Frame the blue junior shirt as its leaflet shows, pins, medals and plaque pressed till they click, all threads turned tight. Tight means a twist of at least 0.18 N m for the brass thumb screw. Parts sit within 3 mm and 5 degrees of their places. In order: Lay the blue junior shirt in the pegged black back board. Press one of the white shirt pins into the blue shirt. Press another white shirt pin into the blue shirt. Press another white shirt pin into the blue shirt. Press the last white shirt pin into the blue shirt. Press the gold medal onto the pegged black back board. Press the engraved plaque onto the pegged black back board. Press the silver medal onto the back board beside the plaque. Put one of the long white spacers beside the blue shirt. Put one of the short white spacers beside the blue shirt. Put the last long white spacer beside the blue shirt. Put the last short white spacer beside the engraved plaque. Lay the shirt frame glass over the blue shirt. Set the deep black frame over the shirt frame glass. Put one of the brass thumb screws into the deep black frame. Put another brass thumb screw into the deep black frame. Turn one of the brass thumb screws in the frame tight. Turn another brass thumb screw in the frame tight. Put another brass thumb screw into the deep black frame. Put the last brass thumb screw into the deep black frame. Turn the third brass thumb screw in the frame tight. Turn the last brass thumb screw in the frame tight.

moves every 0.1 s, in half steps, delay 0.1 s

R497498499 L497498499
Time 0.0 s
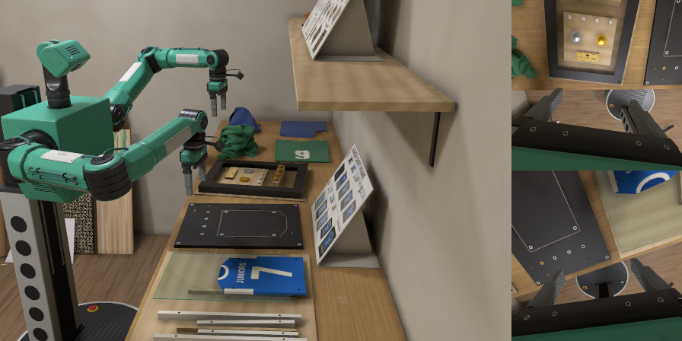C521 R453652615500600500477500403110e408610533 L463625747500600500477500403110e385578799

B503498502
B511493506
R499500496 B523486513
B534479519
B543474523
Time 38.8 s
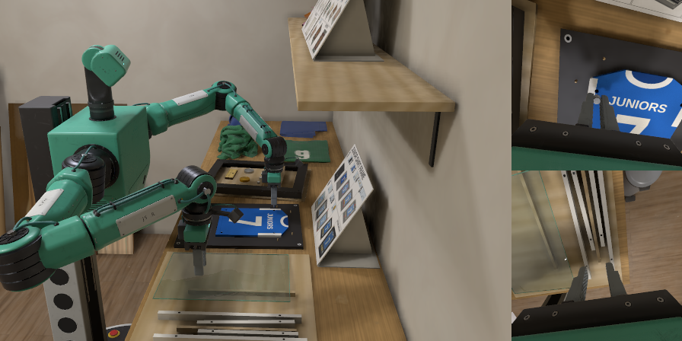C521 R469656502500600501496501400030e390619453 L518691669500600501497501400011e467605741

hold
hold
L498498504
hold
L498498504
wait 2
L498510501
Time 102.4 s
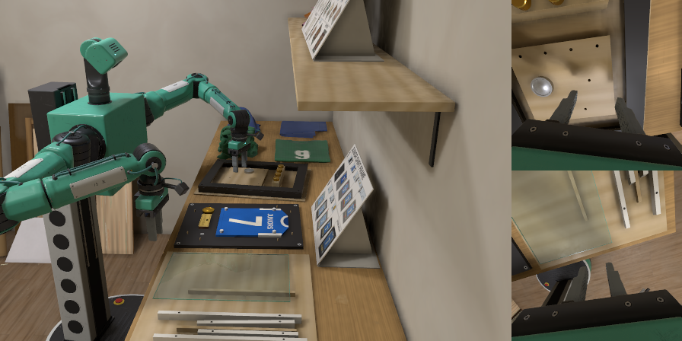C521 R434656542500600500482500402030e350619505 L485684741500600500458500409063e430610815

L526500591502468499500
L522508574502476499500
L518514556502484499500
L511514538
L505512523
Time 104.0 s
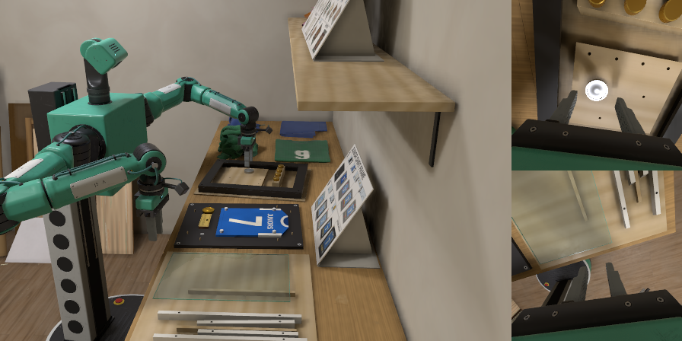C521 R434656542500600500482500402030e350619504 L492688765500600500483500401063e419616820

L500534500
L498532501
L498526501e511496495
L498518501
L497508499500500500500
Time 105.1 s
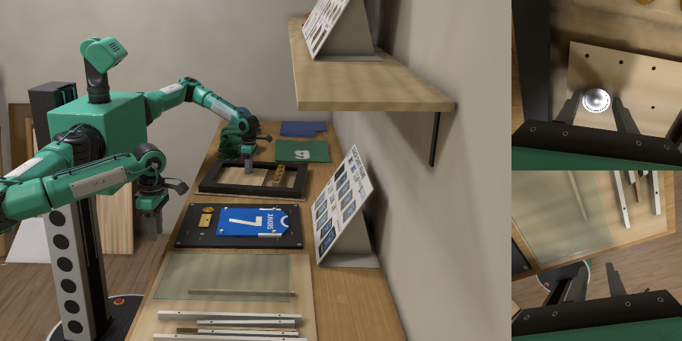C521 R434656542500600500482500402030e350618505 L493697765500600500483500401043e421616819

L499498498500500500490
L500498500500500500490
L500498500500500500490
hold
L497498499
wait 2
L497480499
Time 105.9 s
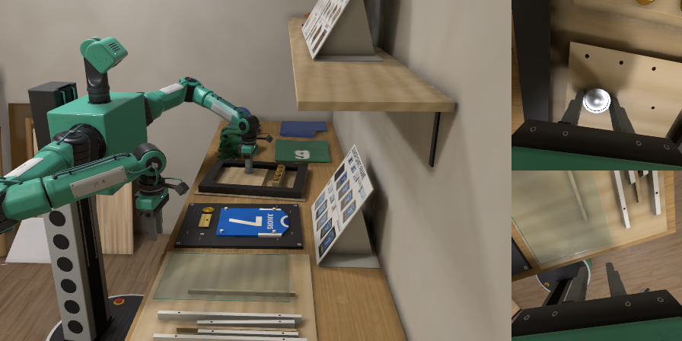C521 R434656542500600500482500402030e350618505 L493697765500600501483501401042e421616819

L497462499
L496448491
L492444481
L488452464
L482468444500498500500
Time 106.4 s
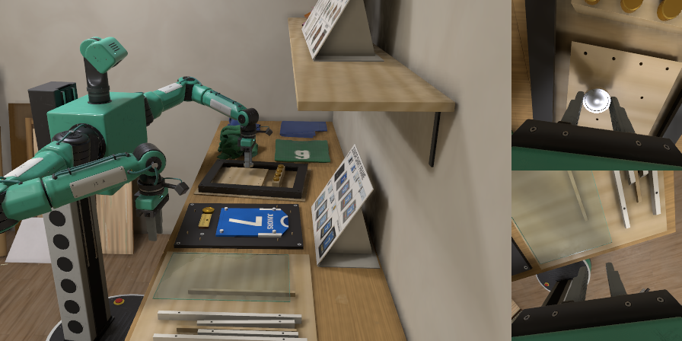C521 R434656542500600500482500402030e350618505 L492687763500600500483500401042e420615820

L477484422e538482482
L472494403500498500500e555474471
L471498394500496500500
L470498393
L467498392498496501500
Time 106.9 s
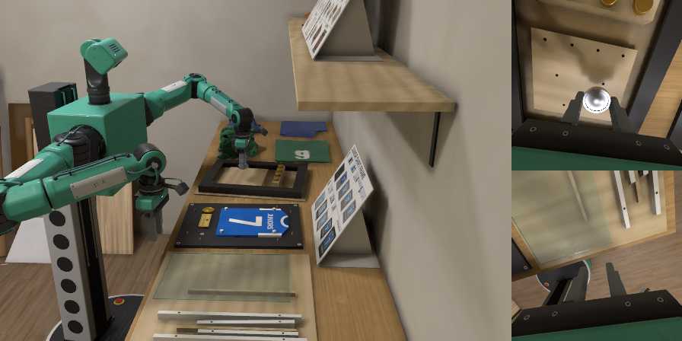C521 R434656542500600500482500402030e350619504 L486683741500600501486501401042e431610814

L465500393
L467498392497496499500e577478435
L468498394e577480428
L468498394500498500500e579482417
L468500394500496500500e576486409
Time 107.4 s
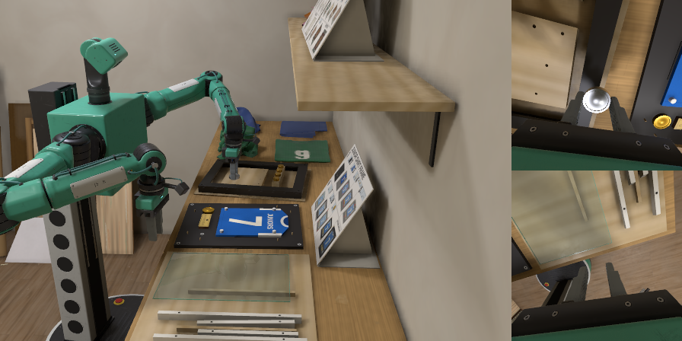C521 R434656542500600500482500402030e350618505 L477683709500600501489501401042e456604793

L470498393e571490405
L470498393497498499500e564492400
L468500394497496499500e558492395
L468498394e551494389
L469496396500498500500e545498386
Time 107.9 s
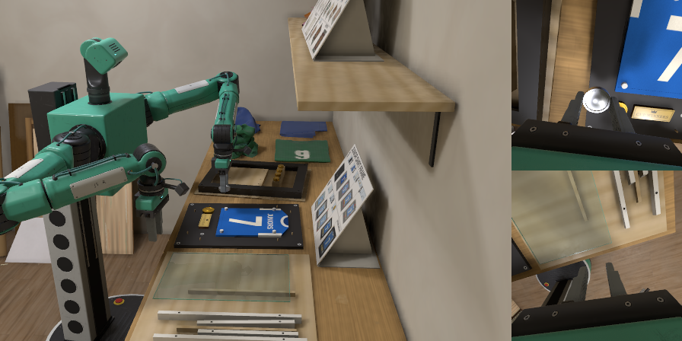C521 R434657542500600500482500402030e350619505 L470684682501600501492501400042e471601771

L469500396500496500500e538502386
L468500394e530504386
L469498396497498499500e520502386
L469498396497496499500
L470500397
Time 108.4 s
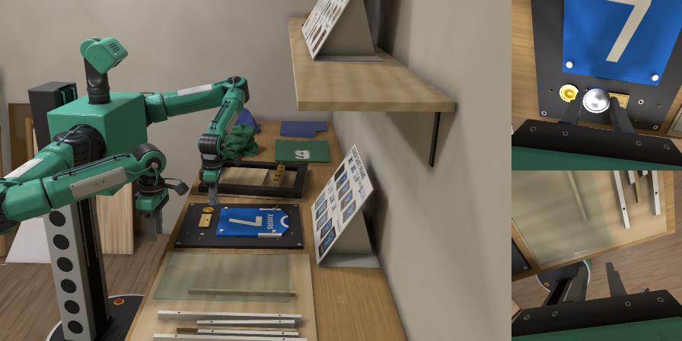C521 R434657542500600500482500402030e350618505 L462684652501600501495501400042e480601739

L474512409500498500500
L478526426500498500500
L483540449e498526439
L489546469
L495536484
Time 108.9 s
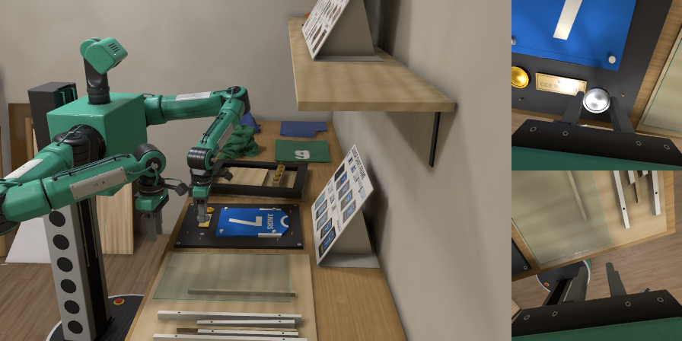C521 R434657542500600500482500402030e350619504 L455689630500600501497501400042e481606714

L496524493
L497510499
hold
hold
hold
L499498503
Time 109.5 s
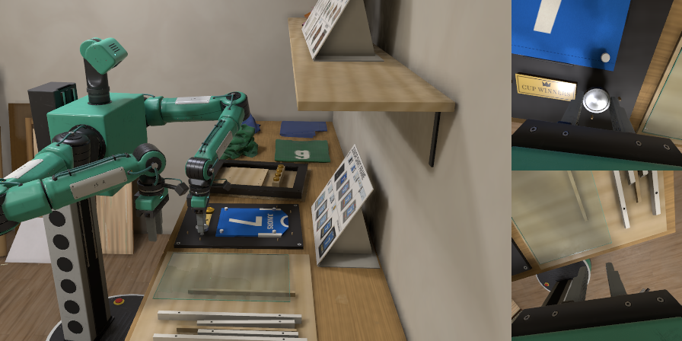C521 R434657542500600500482500402030e350619504 L455695627501600501497501400042e481610711

L501498504
L499498506
hold
hold
hold
L498508501
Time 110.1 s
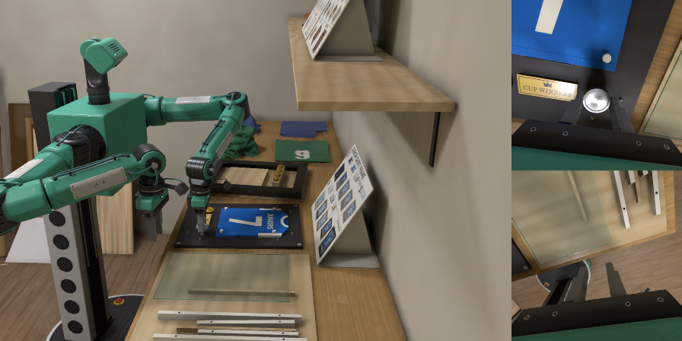C521 R434657542500600500482500402030e350619504 L455695627501600501497501400042e481610711

L497518499
L497522502
L497520502
L498518501
L499518503
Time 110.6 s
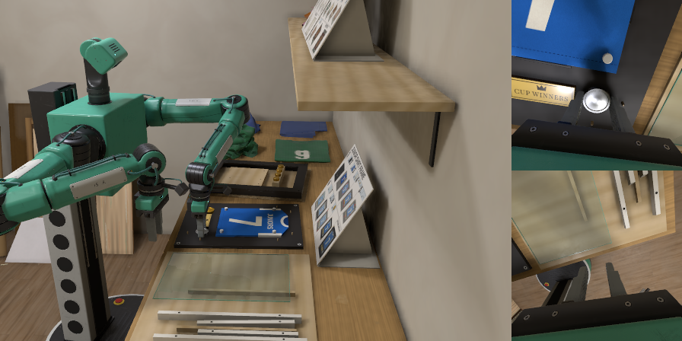C521 R434656542500600500482500402030e350619504 L455700627501600500497500400042e481613710

L499522503
L499528503
L499530503
hold
hold
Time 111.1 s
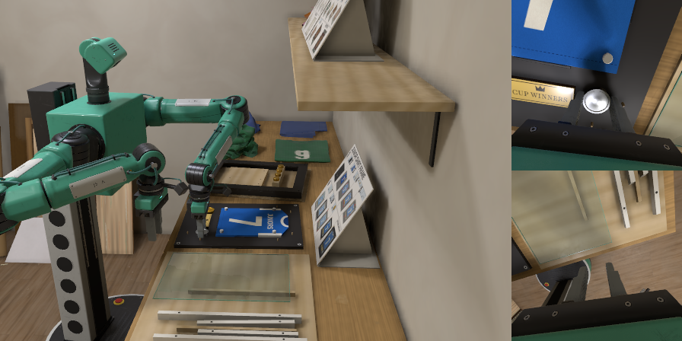C521 R434656542500600500482500402030e351619504 L455701627501600500497500400042e481614710

L499518503
L499508503e500498500
L499502503
L499498503500498500510
L499498503500498500509
hold
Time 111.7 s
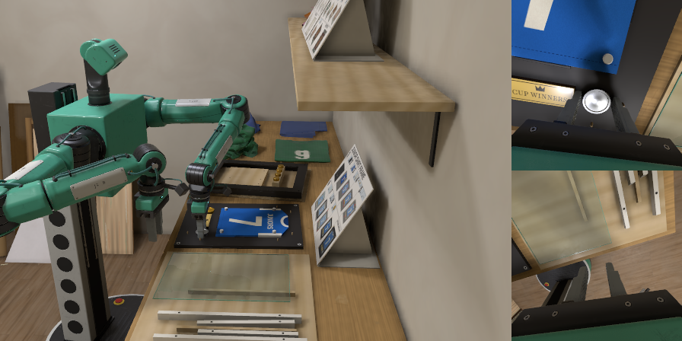C521 R434657542500600500482500402030e351619504 L455701627501600500498500400052e481613710

hold
L499494503
R500502500 L499480503
R502504496 L498458504
R504508495500498500500 L498434508
R506510494 L501414512e498448523
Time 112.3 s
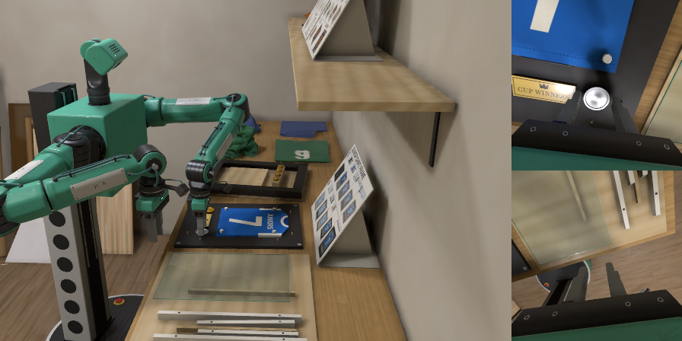C521 R435657541500600500482500402030e351619504 L455697627501600500498500400051e481610711

R508514490500498500500 L501406516e497444528
R508516487 L502406521500500500479e494448528
R512520485500498500500 L502422535e495458539
R513520484499496498500 L506442553
R514522481499496498500 L511464579
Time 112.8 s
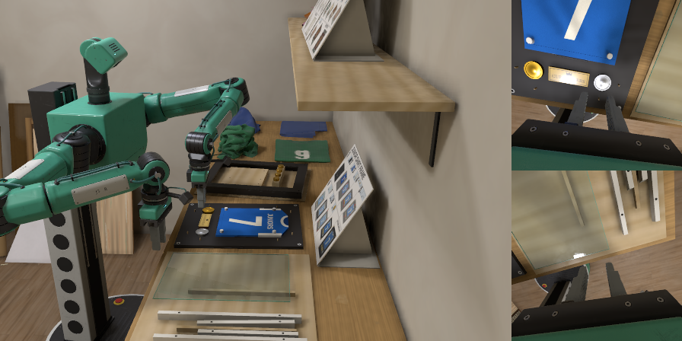C521 R438662537500600501484501401030e351619504 L456672634501600500498500400030e479595723

R516524480498496501500 L513478597
R516528480498496501500 L513488607500502500500e490494608
R516528477499496498500 L514490608e482494610
R516526477499496498500 L514488608e475498610
R516526477500496500500 L514488608e468504615
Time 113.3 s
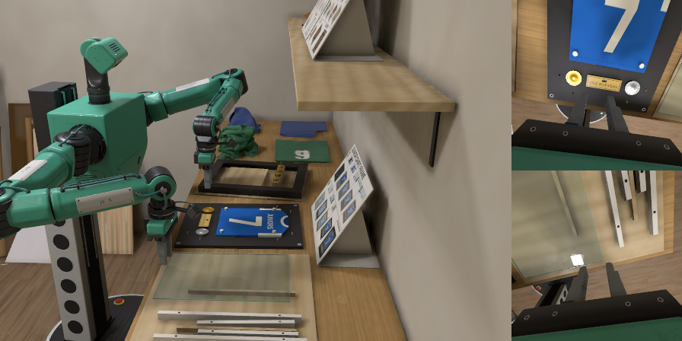C521 R443670531500600500488500401030e353620504 L460667660501600500497500400030e475593753

R516528477500496500500 L516488607e461510612
R517528479500496500500 L516488607e453510610
R516526480499496498500 L514488608e444512611
R515526478499496498500 L514488608e436514607
R515524478 L514488608e429516602
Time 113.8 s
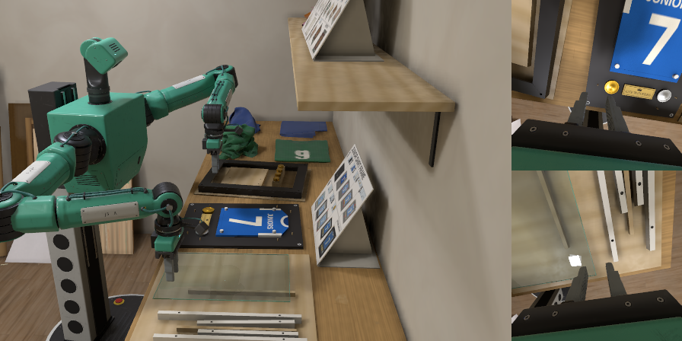C521 R447677525500600500491500400030e356622504 L464664686501600500497500400030e465595779

R514524481500496500500 L514488608
R513522484 L514488608
R513518484 L516486607
R511516483497498499500 L516488607500502500500
R510516486 L516488607
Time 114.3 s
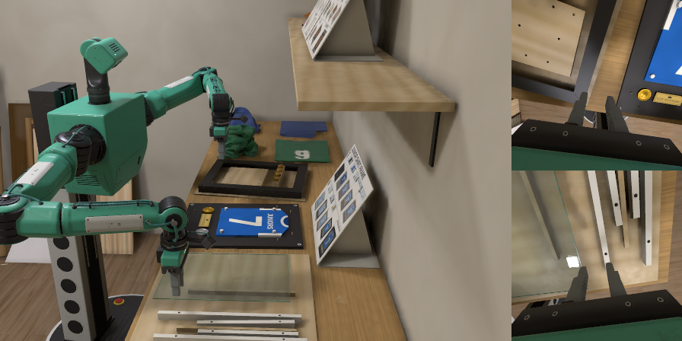C521 R452685519500600501494501400030e360624504 L468660718500600500497500400030e437604810

R508514487 L516488607
R507512488 L516488607
R506510491 L514488601
R504508492 L513488592
R503508493 L512490576
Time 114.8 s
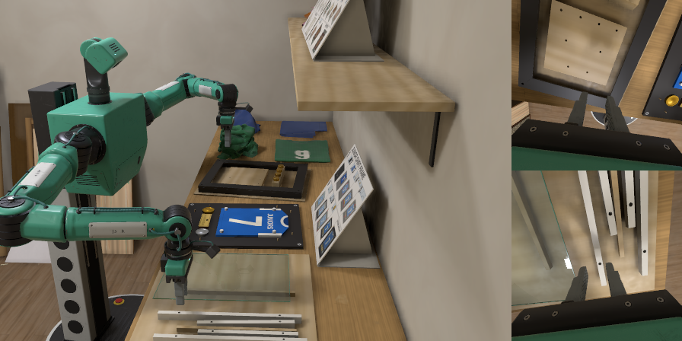C521 R454688516500600500495500400030e361625504 L472658744500600499496499400030e418613820

R502506496 L510492558
R502502496 L505494540
R501500497 L502498525
L502498513
hold
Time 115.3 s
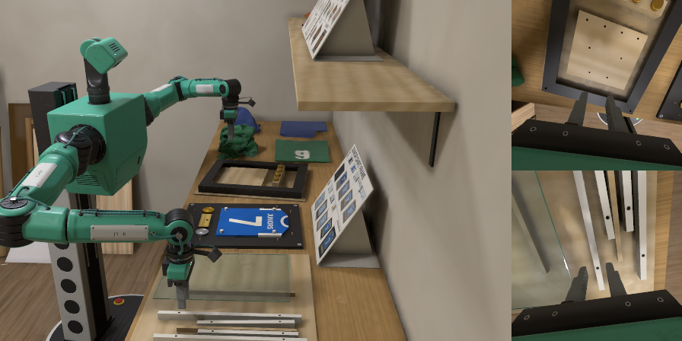C521 R455690515500600500495500400030e362625504 L474656759500600499496499400030e409617824

hold
hold
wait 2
L496500498
hold
hold
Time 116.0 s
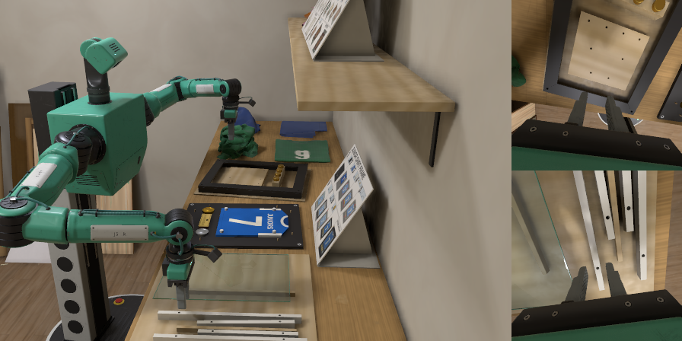C521 R455690515500600500495500400030e362625504 L474656759500600500496500400030e409617824

hold
R514504500500498500494
R531510499
R545516499
R552518499
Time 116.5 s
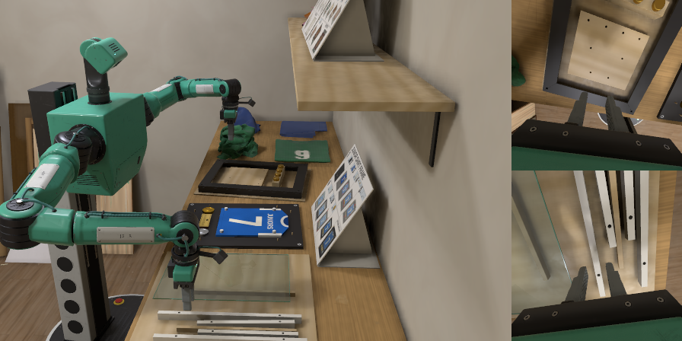C521 R460691515500600500496500400030e366627504 L474656759500600500496500400030e409617824

R546518501
R534516501
R523518499
R513520498
R507520500
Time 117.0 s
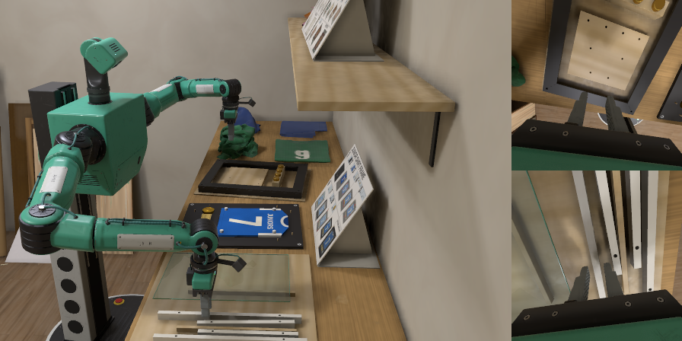C521 R470697514500600500496500400024e377631506 L474656759500600500496500400030e409617824

R504514499e511502502
R503506501e506496501
R501500502502500499500
hold
R497498499500500500476
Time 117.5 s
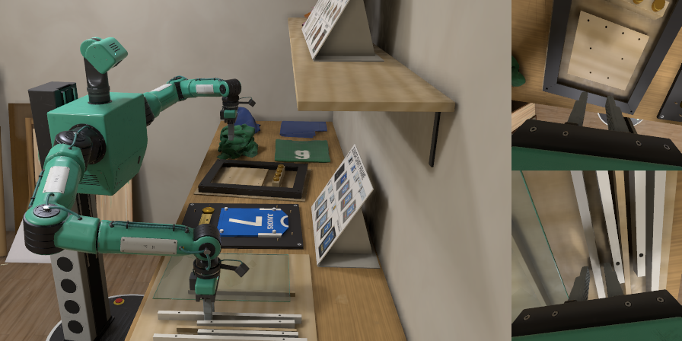C521 R471700515500600501496501400024e379631507 L474656759500600500496500400030e409616824

hold
hold
hold
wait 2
R498478501
R499458503
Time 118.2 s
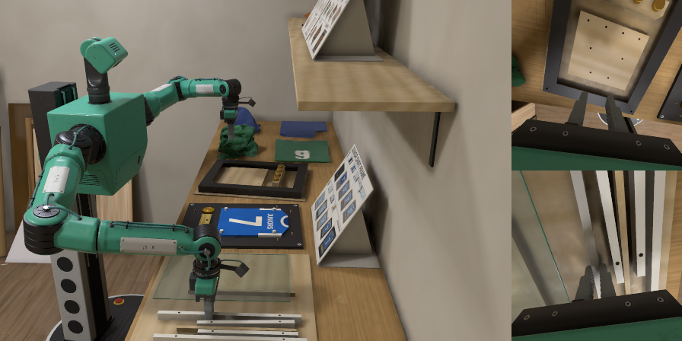C521 R471700514500600500496500400011e379631507 L474656759500600500496500400030e409616824

R499438510
R498428518
R499434534
R499448553
R501470578
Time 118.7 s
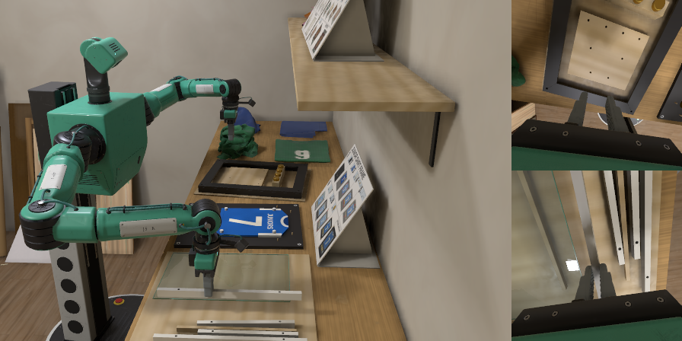C521 R471684520500600500496500400011e378628506 L474656759500600500496500400030e409616824

R502488597
R501498607e537504509
R501500610e537504509
R501500610e548508514
R501498610
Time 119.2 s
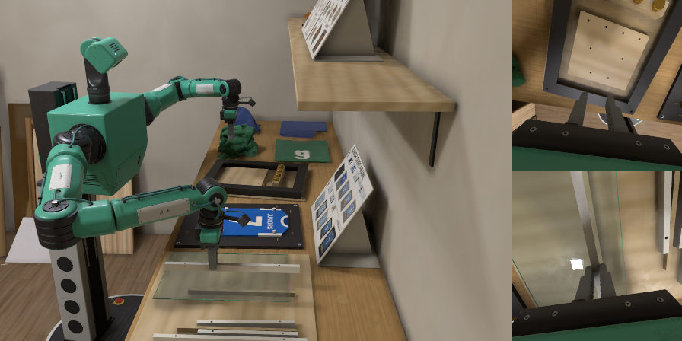C521 R472681550500600500496500400011e388629509 L474657759500600500496500400030e409616824

R501498610
R501498610
R501498610
R501498610500498500500e570510533
R501500610e574508540
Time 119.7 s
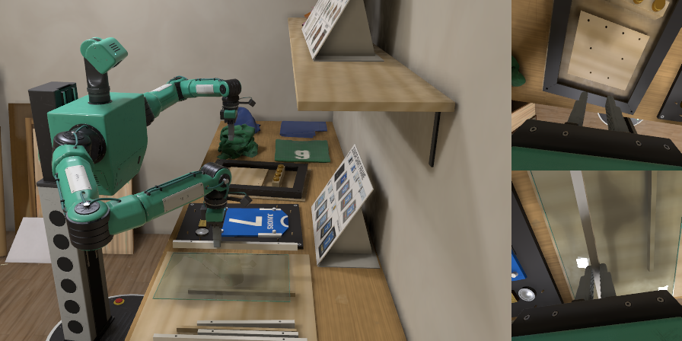C521 R472681580500600500496500400011e405633516 L474657759500600500496500400030e409616824

R502498609
R501498610
R501498610
R500500608
R501500607e572506565
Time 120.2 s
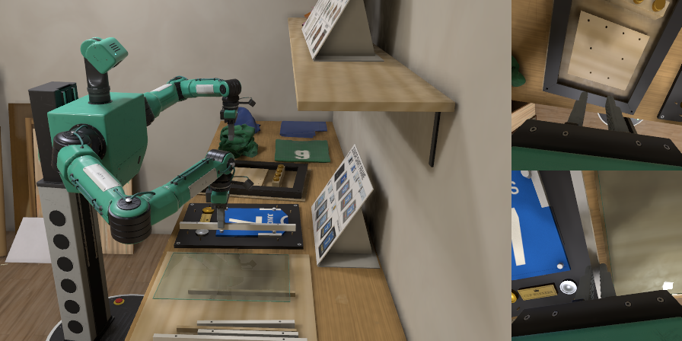C521 R473681610500600500496500400011e426637531 L474657759500600500496500400030e409616824

R501498607502498499500
R502496609
R501498610
R500500608
R501498607
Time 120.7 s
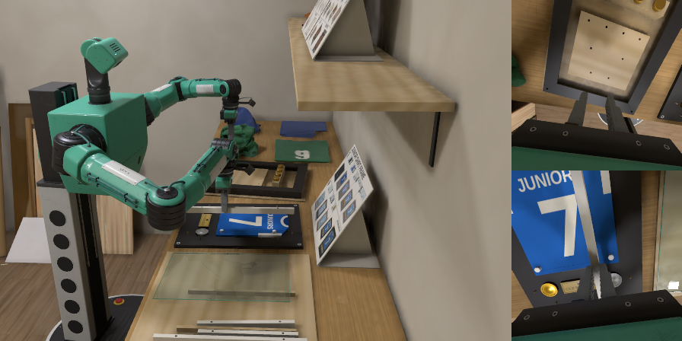C521 R474681638500600500497500400011e440638548 L474657759500600500496500400030e409617824

R501498607
R500498608e544498596
R500500608e538496597
R501504600
R501514588
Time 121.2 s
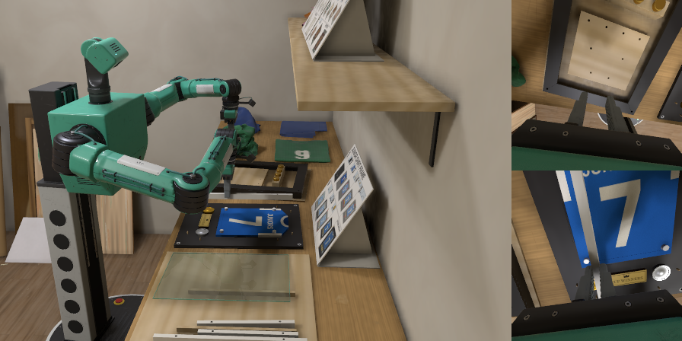C521 R474682667500600500497500400011e453639574 L474657759500600500496500400030e409616824

R500526565
R498534544
R499530524
R498520511
R498510504
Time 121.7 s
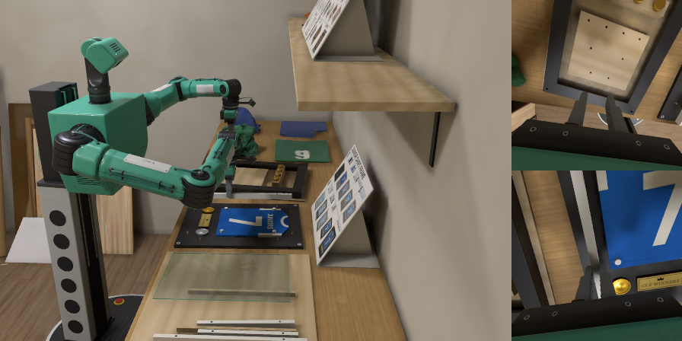C521 R475689681500600500497500400011e456642589 L474657759500600500496500400030e409616824

hold
hold
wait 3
R498496497
hold
R498498497
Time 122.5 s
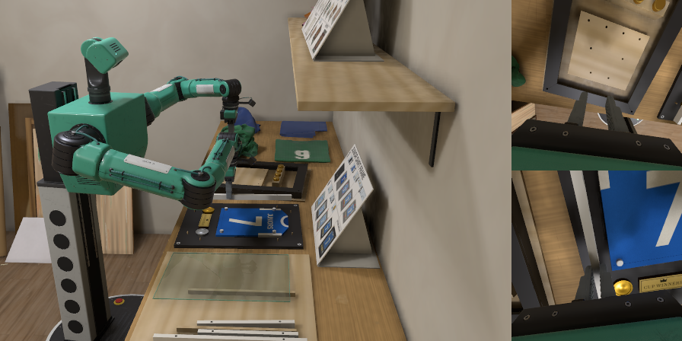C521 R475690682500600501497501400011e456643590 L474657759500600500496500400030e409616824

R498498497
hold
R499498498
R499508498
R500516500
R499518498
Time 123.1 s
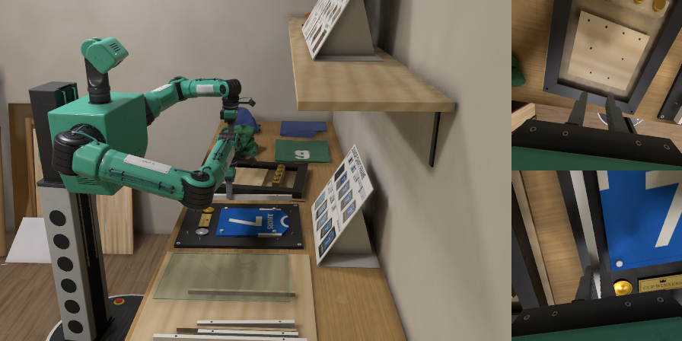C521 R475691681500600501497501400011e456644590 L474657759500600500496500400030e409616824

R499514498
R499514498
R499512498
R497514499
R497514499
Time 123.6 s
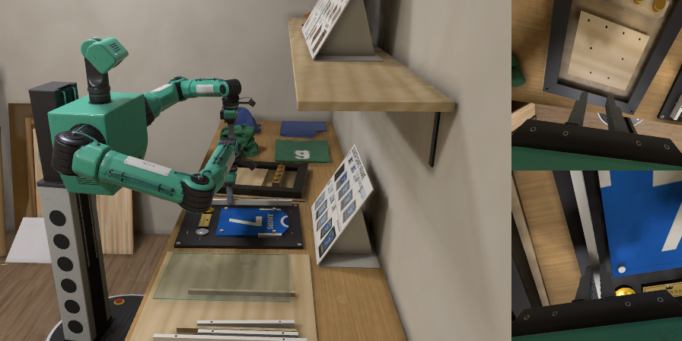C521 R475695681500600501497501400011e455646590 L474657759500600500496500400030e409616824

R497512499
R499510498
R498506497
hold
L499498498
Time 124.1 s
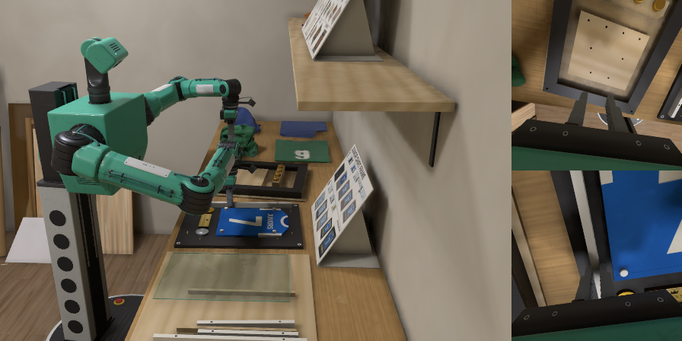C521 R475698682500600501497501400011e455648590 L474657759500600500496500400030e409616824

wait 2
R498500497
R498498497499498498513
hold
R497496499500500500500
hold
R499494498
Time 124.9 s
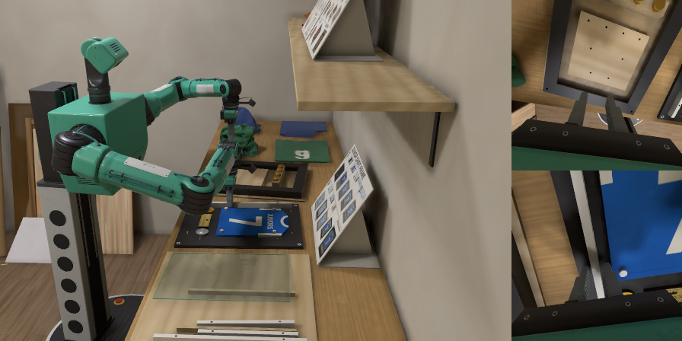C521 R475698681500600500498500400024e455648590 L474657759500600500496500400030e409616824

R499480498e506482501
R498462494500500500506
R498446482
R498440465
R500456442
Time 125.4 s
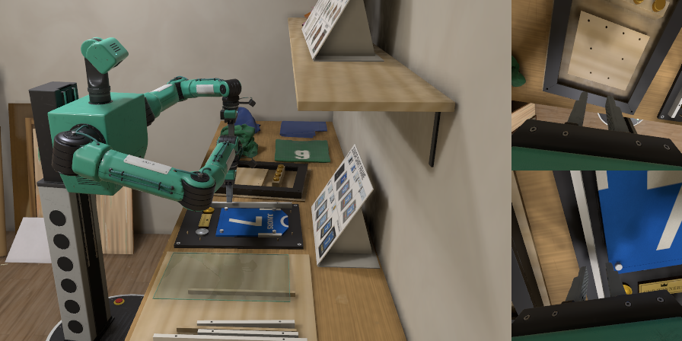C521 R475691680500600500498500400030e456643588 L474657759500600500496500400030e409616824

R501480422
R501494403
R502498394
R501498389
R501498389500498500500e458490408
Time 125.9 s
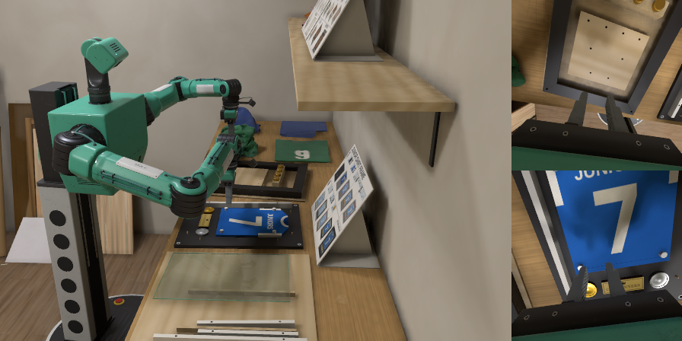C521 R476685658500600501498501400030e451641568 L474657759500600500496500400030e409616824

R501498389
R501498389
R501500389
R501500389
R501500389
